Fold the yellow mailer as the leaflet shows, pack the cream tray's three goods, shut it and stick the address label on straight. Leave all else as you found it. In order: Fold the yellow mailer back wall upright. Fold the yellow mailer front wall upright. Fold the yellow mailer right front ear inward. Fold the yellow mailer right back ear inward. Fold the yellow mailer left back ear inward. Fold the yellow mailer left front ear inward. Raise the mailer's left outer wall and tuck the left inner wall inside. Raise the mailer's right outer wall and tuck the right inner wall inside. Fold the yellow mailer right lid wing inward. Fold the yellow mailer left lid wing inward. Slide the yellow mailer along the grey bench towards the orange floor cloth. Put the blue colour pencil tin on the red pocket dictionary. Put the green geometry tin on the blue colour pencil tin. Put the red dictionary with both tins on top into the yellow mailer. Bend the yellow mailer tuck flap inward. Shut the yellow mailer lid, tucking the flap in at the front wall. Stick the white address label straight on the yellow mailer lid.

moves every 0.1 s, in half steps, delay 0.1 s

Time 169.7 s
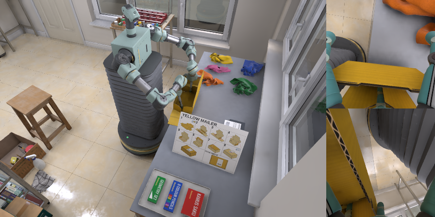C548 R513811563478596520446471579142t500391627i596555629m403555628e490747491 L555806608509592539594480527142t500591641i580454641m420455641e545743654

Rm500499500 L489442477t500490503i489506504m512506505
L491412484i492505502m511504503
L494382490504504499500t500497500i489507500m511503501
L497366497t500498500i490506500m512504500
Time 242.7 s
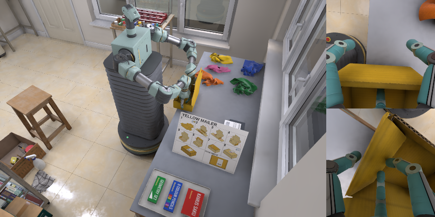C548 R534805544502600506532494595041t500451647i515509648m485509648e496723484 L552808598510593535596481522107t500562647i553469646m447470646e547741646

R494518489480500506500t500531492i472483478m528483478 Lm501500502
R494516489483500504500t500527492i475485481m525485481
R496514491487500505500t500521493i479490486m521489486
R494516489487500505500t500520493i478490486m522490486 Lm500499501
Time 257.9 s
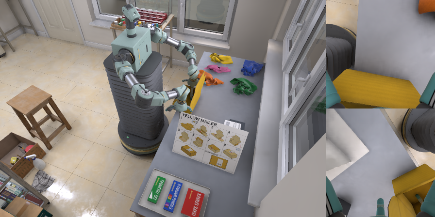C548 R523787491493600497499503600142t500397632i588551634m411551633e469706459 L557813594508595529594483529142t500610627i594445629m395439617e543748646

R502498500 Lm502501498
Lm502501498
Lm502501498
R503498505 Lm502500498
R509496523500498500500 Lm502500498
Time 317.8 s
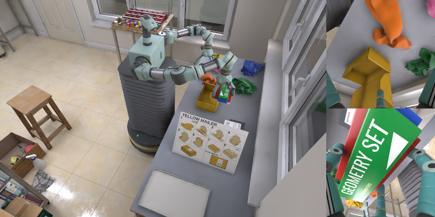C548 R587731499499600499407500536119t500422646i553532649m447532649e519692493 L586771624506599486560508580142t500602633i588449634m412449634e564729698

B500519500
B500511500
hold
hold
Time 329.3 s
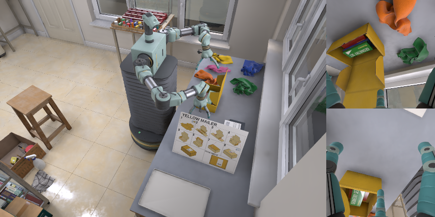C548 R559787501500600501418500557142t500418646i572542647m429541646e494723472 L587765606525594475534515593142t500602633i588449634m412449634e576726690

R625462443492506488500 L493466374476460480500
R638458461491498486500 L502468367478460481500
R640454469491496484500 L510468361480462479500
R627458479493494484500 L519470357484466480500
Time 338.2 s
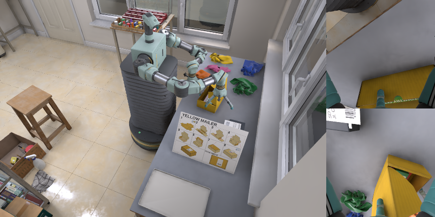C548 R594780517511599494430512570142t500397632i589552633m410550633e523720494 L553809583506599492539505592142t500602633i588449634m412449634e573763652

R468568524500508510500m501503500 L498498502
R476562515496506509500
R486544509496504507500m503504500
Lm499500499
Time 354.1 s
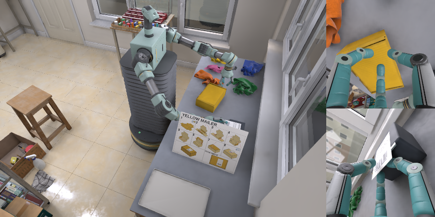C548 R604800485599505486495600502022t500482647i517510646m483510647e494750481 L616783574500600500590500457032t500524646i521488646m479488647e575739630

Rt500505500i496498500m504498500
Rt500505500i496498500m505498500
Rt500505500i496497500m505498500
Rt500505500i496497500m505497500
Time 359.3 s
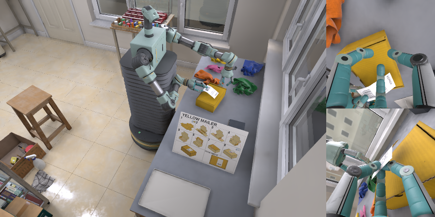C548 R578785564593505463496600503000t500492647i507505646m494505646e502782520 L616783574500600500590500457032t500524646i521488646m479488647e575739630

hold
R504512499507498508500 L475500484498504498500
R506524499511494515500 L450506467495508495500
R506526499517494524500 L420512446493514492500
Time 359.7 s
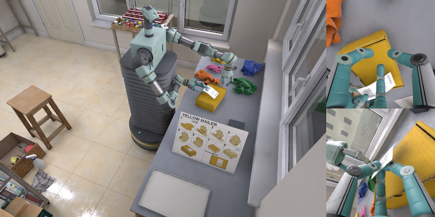C548 R578786564593507464494600504000t500493647i506505645m493505646e502782519 L615783573500600500590500456032t500524646i521488646m479488647e575739630

R500520500522496529500i495496497 L402516433494518490500
R498514500525500534500 L395516428494520490500
R498514502525500536500 L397516428492518490500
R498512502525500536500 L414528442493514492500
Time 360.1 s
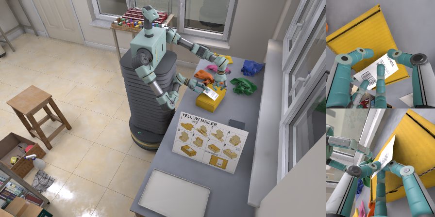C548 R579790564591525467478596515000t500493647i506505645m493505646e501782518 L601786563505600496585494448032t500524646i521488646m479488647e572745629

R498512502521500533500 L434542457
R498508502516500522500e504496501 L460544477
L477538491e476536487
R500498502502500502500 L492528500e483526494
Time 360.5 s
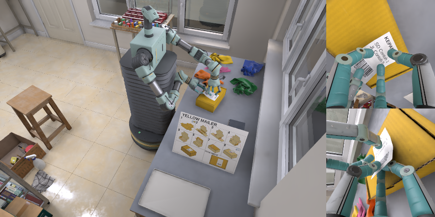C548 R578793564585543471463590525000t500493647i506505645m493505646e500783519 L591792556508600494582490444032t500524646i521488646m479488647e568751625

L495524503
L497514503
L497510503
Rm507495496
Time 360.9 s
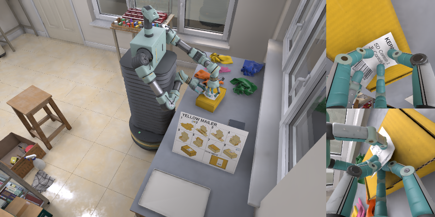C548 R579794564585544471462589525001t500493647i506506646m493506647e501782519 L591795556508599494582490444031t500524646i521488646m480488646e566754625

hold
hold
Li501499501
R498496502500500500500i496493497 Li501499502m499499501
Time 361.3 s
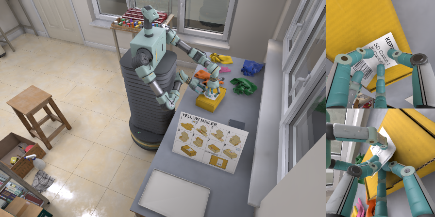C548 R579794564585544471462589525001t500493646i507508646m494507647e501782519 L591795556507600494582490444032t500524646i521488646m480488646e566754625

hold
hold
hold
Rt500505497i496494497m505494496
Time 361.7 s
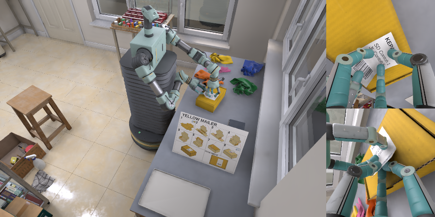C548 R579794564585544471462589525001t500493646i507508646m494507647e501782519 L591795556508600494582490444031t500524646i520488646m479488647e566754625

Rt500502499i498497499m502498499
Rt500499500i501500500m499500500 Li502499501
Rt500498500i502501500m498501500 Li503499501m499498500
Rt500497500i503501500m497502500
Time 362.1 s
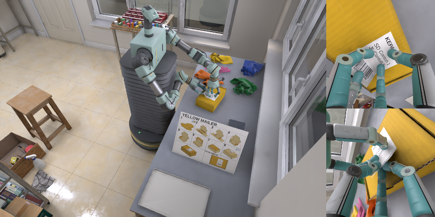C548 R579794564585544471462589525003t500492647i507509647m493507647e501782519 L591795556508600494582490444031t500524646i520488646m479488647e566754625

Rt500497500
Ri501500500 Li503499502
Rt500498500i501499500m499500500 Lm499499501
Ri501498500m499498500 Li504499502
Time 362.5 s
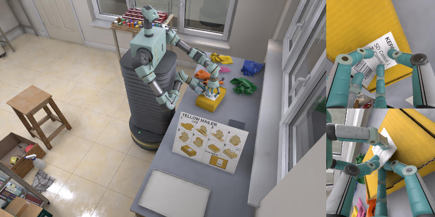C548 R579793564585544471462589525009t500489647i509510647m491509647e501782519 L591795556508599494582490444032t500524646i520488646m479488646e566754625

Ri501497500
Ri501498500m499498500
hold
Li504498502
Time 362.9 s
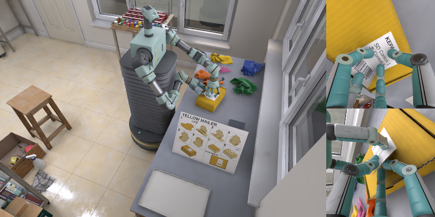C548 R579794564585544471462589525009t500488647i510507647m489507647e501782519 L591795556508600494582490444032t500524646i520488646m479488646e566754625

Ri501499500
Li505498502
Rt500498500i503499500m498501500
R490496506498500498500t500495500i506501500m496502500
R477494511495502495500
R467494519493504492500
R462496524493504492500i501501500 Li505498502
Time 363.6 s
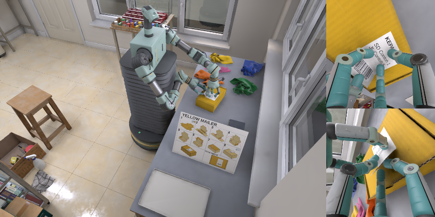C548 R578793565585543470463590525016t500484647i514507646m487508647e500783520 L591795556508600494582490444032t500524646i520488646m479487646e566754625

R464496517493504492500i499501500 Lm498500501
R467496501495500493500 Li506498502
R463492471494496489500i499500500
R458488442495492487500
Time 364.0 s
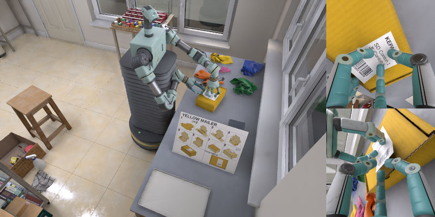C548 R572793567586539468467592522018t500483647i515509647m486509647e497787523 L591795556508599494582490444032t500524646i520488646m479488647e566754625

R452486418493490484500
R455484404491492484500e455448380 Li506497502
R461486397489498483500e455444386 Lm498500501
R473488392487504483500e456444400
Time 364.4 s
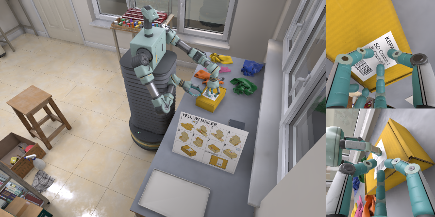C548 R566791557590531470473595518018t500483647i515509647m486509647e491783509 L591795556508600494582490444032t500524646i521488646m479488647e566754625

R477490389487506483500
R480490387485508482500
R481490400487508485500
R485492419490506488500
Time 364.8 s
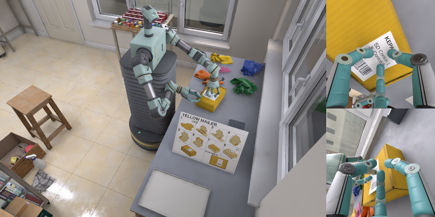C548 R562789539592521467483598512018t500483647i515509647m486509647e483774494 L591795556508600494582490444032t500524646i521488646m480488647e566754625

R491494449493504492500 Lm497500501
R496496472
hold
hold
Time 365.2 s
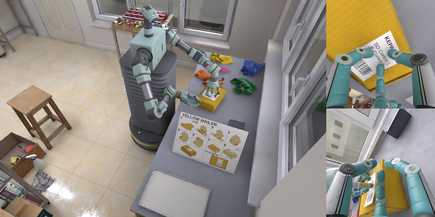C548 R560788528592514464488599508018t500483647i515509647m486509647e478769487 L591795556508600494582490444032t500524646i521488646m480488647e566754625

Li505497503
hold
hold
hold
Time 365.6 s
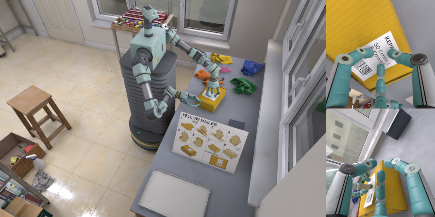C548 R560788528592514463488599508018t500483647i515509647m486509647e478769487 L591795556508600494582490444032t500524646i521488647m479488647e566754625

hold
R501498504
hold
Li506497502m498500500
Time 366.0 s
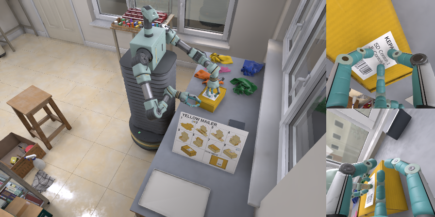C548 R560789528592514463488599508018t500483647i515509647m486509647e478769487 L591795556508600494582490444032t500524646i521488647m479488647e566754625

hold
hold
R492490488t500494500i506503500m494503500 L514504493
R488484473t500485500i513507500m487507500 L531504480502500500500
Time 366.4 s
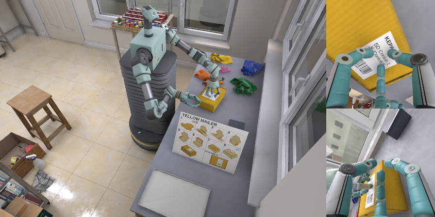C548 R561789528592514463488599508018t500483647i515509647m486509647e478769487 L591795556508600494582490444033t500524646i521488647m478488647e566754625

R481476457t500478500i519511500m481511500 L546504467502500498500
R478474450t500474500i523513500m477513500e473456457 L551506464m501500500
R478474450i518510500m482510500e472454459 L534506477m502500500
R479478455e473458463 L509506496500500498500i504504501
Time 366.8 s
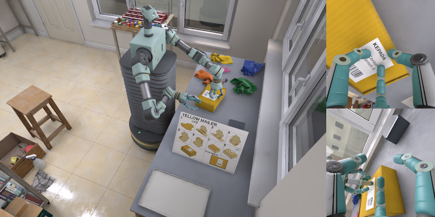C548 R558785522592514464488599508066t500457647i535520647m465520647e475765482 L597795551508600496582491444036t500524646i522482647m478488647e565750618

Ri505503500e481472475 L479508520i503505501
R494492489 L455508535i502506501m501500500
Rt500499500 L441506546i502505501
L436504549i501500501
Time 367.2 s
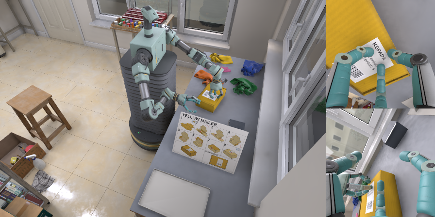C548 R556784517592514464488599508081t500451647i542524647m458524647e471760478 L595795552509600496582491444031t500524646i523491646m480490646e565751618

L434504551m499497501
L434504549i502498502
L434508547i502497502m498497501e503524550
L440506542i502496501m497497501e503518542
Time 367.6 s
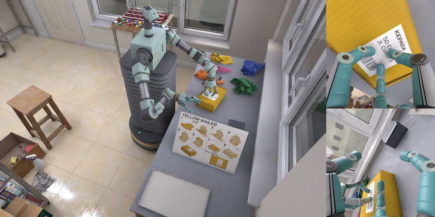C548 R556784517592514464488599508082t500451647i542524647m458524647e471760478 L585795559509599495582490444031t500524646i523493647m481489646e567755628

L459482530m497496501e511494525
L480452516e523464509
L501432513500498502500i501494501m497497501
L516426520500496502500i498497500m500501500
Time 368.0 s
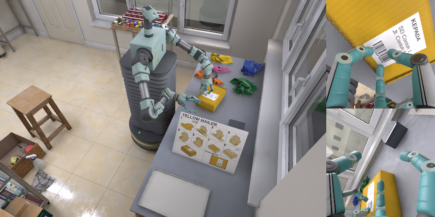C548 R556784517592514463488599508082t500451647i542524647m458524647e471760478 L579792563509600496582490444035t500524646i524489647m479486647e568756633

L535440547501492504500i497499499
L556450574501486504500m501502500
L573454596503482507500e530460576
L583454608503480507500e528460586
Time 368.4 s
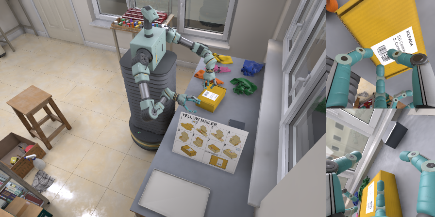C548 R556784517592514463488599508082t500451647i542524647m458524647e471760478 L585783570507600496585492448033t500524646i522487647m479487647e574746638

L586454613503480507500e524460585
L585454615503478507500e520460584
L585452615503478507500e517456580
L583452615502478509500e512458574
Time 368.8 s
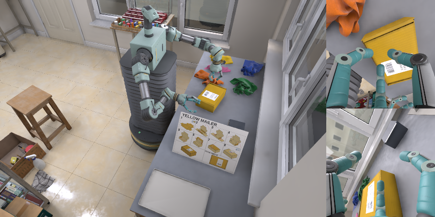C548 R556784517592514463488599508082t500451647i542524647m458524647e471760478 L598777587504600498590496458033t500524646i521488646m479488647e578740651

L571460595503482507500e511454560
L554470573e508458547
L529482543502492502500e505474526
L514488521e502486511
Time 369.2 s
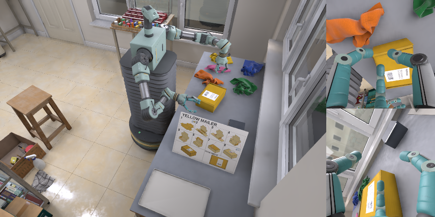C548 R556784517592514463488599508082t500451647i542524647m458524647e471760478 L609771601500600499594500466033t500524646i521488646m479488647e580733662

hold
hold
hold
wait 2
L498498502
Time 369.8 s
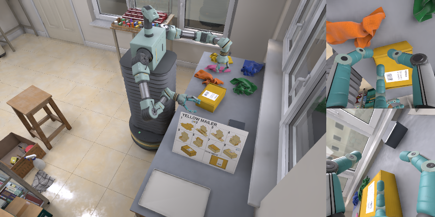C548 R556784517592514463488599508082t500451647i542524647m458524647e471760478 L610770603500600500595500468033t500524646i521488646m479488647e580731664

L498500500
hold
hold
hold
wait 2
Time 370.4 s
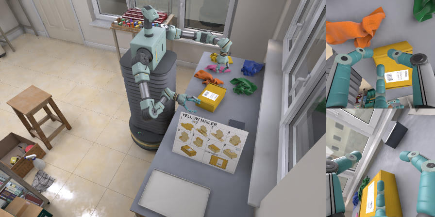C548 R556784517592514463488599508082t500451647i542524647m458524647e471760478 L610771603500600500595500468033t500524646i521488646m479488647e580731664

hold
hold
hold
hold
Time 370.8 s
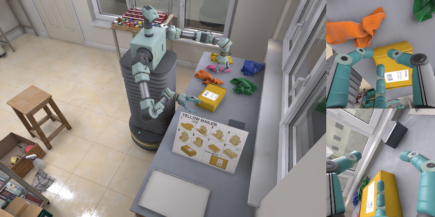C548 R556784517592514463488599508082t500451647i542524647m458524647e471760478 L610771603500600500595500468033t500524646i521488646m479488647e580731664

hold
hold
hold
hold
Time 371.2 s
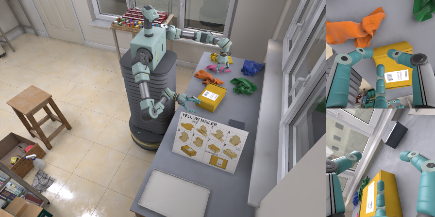C548 R556784517592514463488599508082t500451647i542524647m458524647e471760478 L610771603500600500595500468033t500524646i521488646m479488647e580731664

done
